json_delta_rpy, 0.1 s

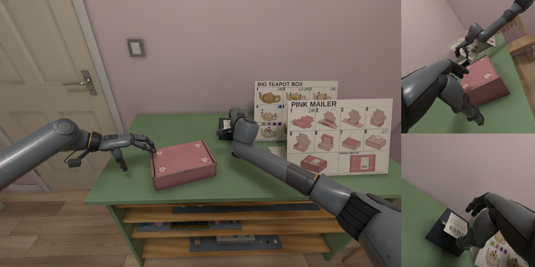R 795 -173 918, 59 -6 -81, 80 -8 59, 67, tips 17 5 123, 27 89 125, 6 89 124, -16 89 121. L 585 208 907, 12 -40 -91, -41 81 -41, 96, tips 16 13 122, 29 -106 123, 6 -107 125, -18 -107 122. Base. Camera 138 -3 1320, 82 -2 -57, -3 -100 0

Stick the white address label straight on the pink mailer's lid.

{"right": {"position": {"x": 5.7, "y": -1.3, "z": -10.1}, "grip": 0.58}}
